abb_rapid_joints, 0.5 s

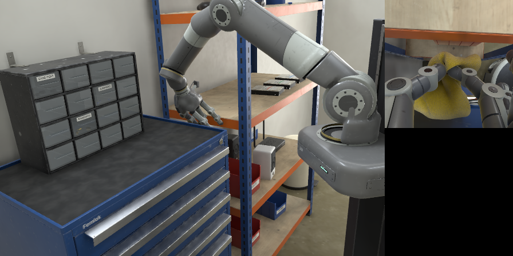R joints 34 49 -24 84 -29 56 169, 375 -580 930, -33 -34 -88, -71 71 -1, 1, tips 0 -16 176, 30 94 177, 0 8 177, -30 95 176. Torso joints 772. Camera 557 785 1406, -11 -93 -34, -99 14 -6
MoveAbsJ [34.3,48.7,-23.9,83.9,-28.8,55.8,169.4], vmax, fine, tool0;
g_MoveTo 0.9;
Set_thumb [0.0,-16.3,175.7];
Set_index [30.3,94.4,176.6];
Set_middle [0.0,7.9,177.2];
Set_ring [-30.3,94.6,176.3];
Set_torso [771.9];

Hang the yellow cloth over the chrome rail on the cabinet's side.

MoveAbsJ [34.2,48.7,-24.0,83.9,-28.8,55.7,169.4], vmax, fine, tool0;
g_MoveTo 29.7;
Set_thumb [0.0,-26.9,176.0];
Set_index [30.3,124.9,156.3];
Set_middle [0.0,25.5,178.6];
Set_ring [-30.3,124.4,156.8];
